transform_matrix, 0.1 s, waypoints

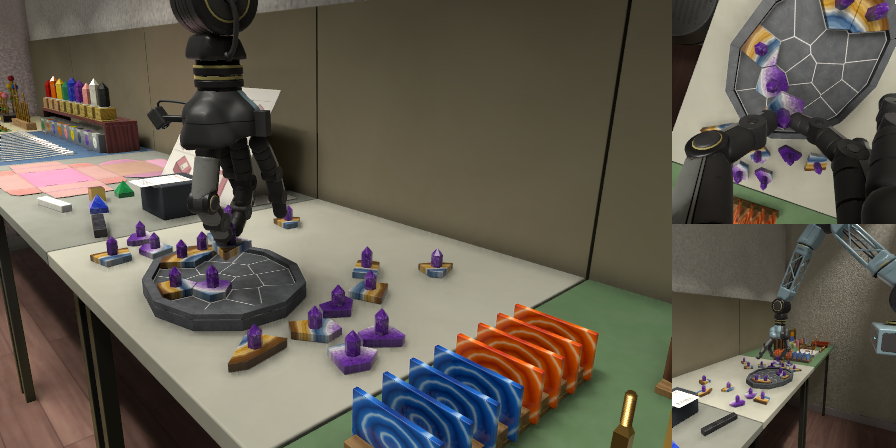R 632 -53 967, 3 2 -100, 88 48 4, 10, tips 0 -18 175, 30 107 171, 0 15 177, -30 95 176. Base. Camera 279 -646 1171, 65 70 -29, 74 -68 1
matrix: -0.477 0.878 0.035 0.632 0.879 0.476 0.025 -0.053 0.005 0.042 -0.999 0.967; gripper: 0.010; thumb: 0.000 -0.018 0.175; index: 0.030 0.107 0.171; middle: 0.000 0.015 0.177; ring: -0.030 0.095 0.176
base: 0.000 0.000 0.000

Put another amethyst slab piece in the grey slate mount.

matrix: -0.631 0.775 0.029 0.636 0.776 0.630 0.032 -0.064 0.007 0.043 -0.999 0.967; gripper: 0.000; thumb: 0.000 -0.006 0.170; middle: 0.000 -0.005 0.168
